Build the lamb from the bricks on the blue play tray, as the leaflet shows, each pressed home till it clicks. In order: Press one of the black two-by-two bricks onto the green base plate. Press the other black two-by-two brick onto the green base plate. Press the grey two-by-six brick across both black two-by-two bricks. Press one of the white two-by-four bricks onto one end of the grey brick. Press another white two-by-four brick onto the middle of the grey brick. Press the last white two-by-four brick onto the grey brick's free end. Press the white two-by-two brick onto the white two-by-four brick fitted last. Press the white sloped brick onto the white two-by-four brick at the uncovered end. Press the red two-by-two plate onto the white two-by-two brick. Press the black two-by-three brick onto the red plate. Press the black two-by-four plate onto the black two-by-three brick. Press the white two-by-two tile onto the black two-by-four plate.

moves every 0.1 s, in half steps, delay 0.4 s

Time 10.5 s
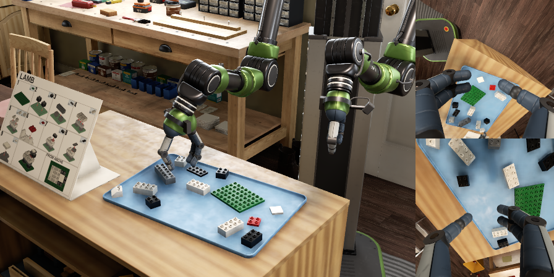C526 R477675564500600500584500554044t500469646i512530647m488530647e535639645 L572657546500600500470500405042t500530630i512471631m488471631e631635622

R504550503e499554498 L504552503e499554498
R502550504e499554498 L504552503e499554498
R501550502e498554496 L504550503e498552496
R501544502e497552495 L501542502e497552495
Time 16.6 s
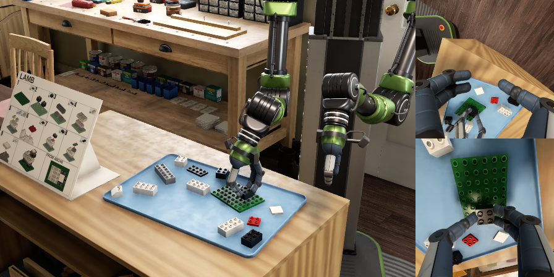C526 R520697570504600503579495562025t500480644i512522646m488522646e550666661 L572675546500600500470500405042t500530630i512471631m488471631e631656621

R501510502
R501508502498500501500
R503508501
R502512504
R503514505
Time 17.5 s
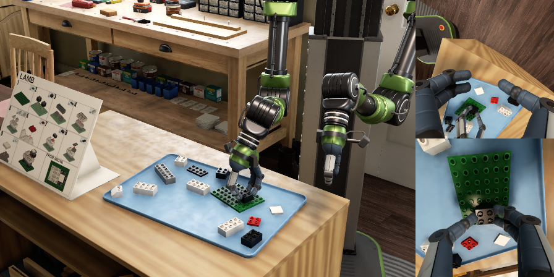C526 R520700571504600501579496562025t500480644i512522646m488522646e550667662 L572675547500600500470500405042t500530630i512471631m488471631e631656621

hold
hold
R503510505502500499500t500513495i500490497m500490497
R502502504t500500501i500499500m500499500
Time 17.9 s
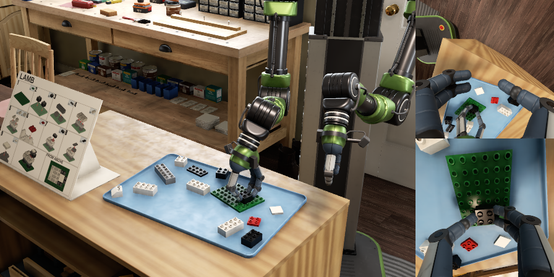C526 R520701571504600501579497562025t500479644i512521645m488521645e550667663 L572675547500600500470500405042t500530630i512471631m488471631e631656621

R502500504500500500500t500499500i500501500m500501500
R501496502t500498500i500503500m500503500
R501480502t500497500i500503500m500504500
R499458507500504500500t500497500i500503500
R489444535500522500500
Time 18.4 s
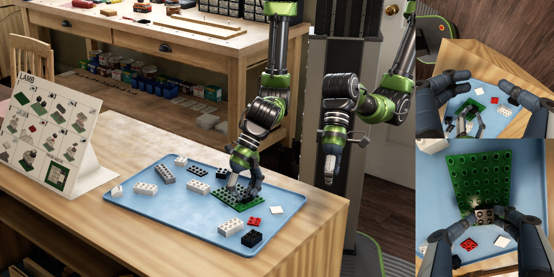C526 R520701571504600501579496562028t500477644i512523646m488523646e550667663 L572675546500600500470500405042t500530630i512471631m488471631e631656621

R475444568501542502500t500496500i500504500m500503500
R465460596502562504500t500496501i500503501m500503501
R459476610502572504500t500496501i500503501
R458490616502578504500m500502501
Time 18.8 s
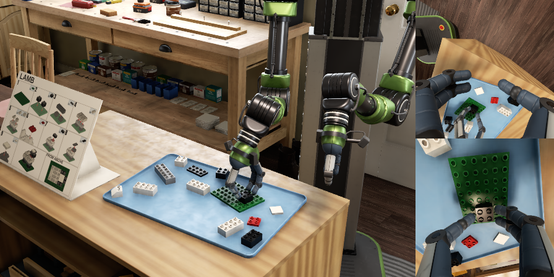C526 R519695574504600500582497557035t500474644i512526646m488526646e550667662 L572675546500600500470500405042t500530630i512471631m488471631e631656621

R458498616502582504500m500501500
R459508610504586503500
R462514602504586503500
R471518577504572503500
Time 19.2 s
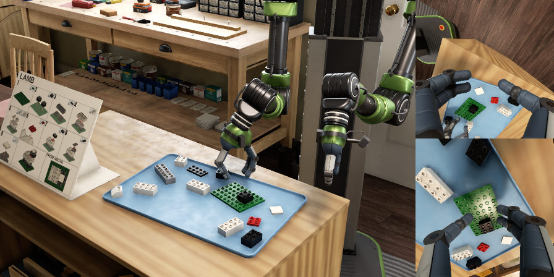C526 R512691591502600499598498520042t500470645i512529647m488529647e551667670 L572675547500600500470500405042t500530630i512471631m488471631e631656621

R482518551502554504500
R493512524502532504500
hold
hold
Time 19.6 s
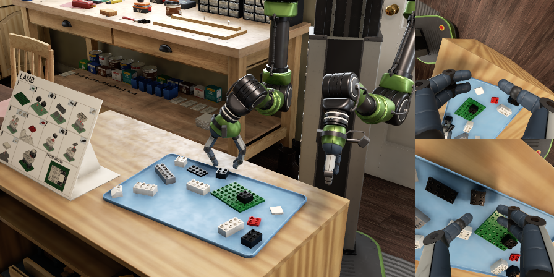C526 R507693605502600500598498479043t500470645i512529647m488530647e553668676 L572675547500600500470500405042t500530630i512471631m488471631e631656621

hold
hold
R503516501500498500500
R504534500t500503500i500496500m500496500
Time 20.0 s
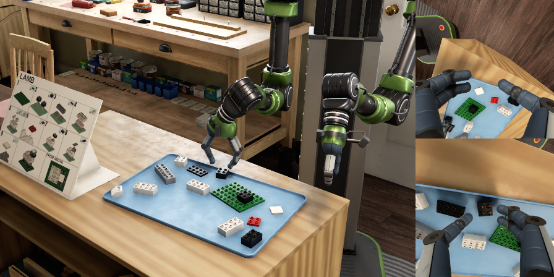C526 R505694608500600500594500465043t500470645i512529647m488530647e554668677 L572675546500600500470500405042t500530630i512471631m488471631e631656621

R505542502t500504500i500495500m500495500
R504538503t500504500i500495500
R501524502t500504500i500495500m500495500
R501512502t500500501i500499500m500499500
Rt500507499i500495499m500495499
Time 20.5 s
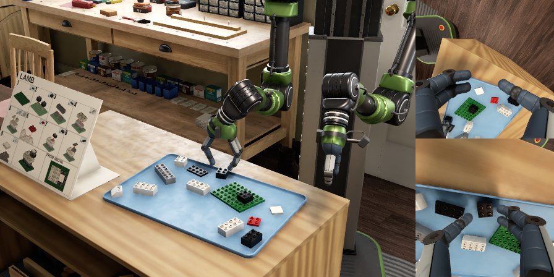C526 R506698608500600501594500466040t500471645i512528647m488528646e554668678 L572675547500600500470500405042t500530630i512471631m488471631e631656621

Rt500503500i500497500m500497500
R503492501t500505500i500495500m500496500
R502482499498498501500t500505499i500496499m500496499
R503470494498492501500t500516494i500488496m500489496
